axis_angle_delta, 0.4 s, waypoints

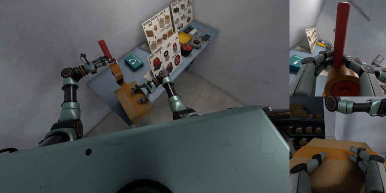R 411 -10 203, -36 90 -24, 91 40 13, 59, tips 0 -39 145, 12 38 146, -12 37 147. L 628 117 347, 36 -93 2, -84 -31 44, 16, tips 0 17 145, 12 -16 145, -12 -17 146. Base. Camera 112 -11 814, 42 -8 -90, -19 -98 0

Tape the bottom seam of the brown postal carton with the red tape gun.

right position: 0.0 -0.1 -0.9; rotation: -0.36 -0.92 -0.14 1.4; gripper: 6.0; thumb: 0.0 -0.1 0.1; index: 0.0 0.0 0.0; middle: 0.0 0.1 0.0
left position: 1.7 0.8 -2.8; rotation: -0.36 0.93 0.01 16.5; gripper: 0.2; thumb: 0.0 -1.8 -0.8; index: 0.0 1.6 -0.7; middle: 0.0 1.4 -0.5
base: 0.0 0.0 0.0
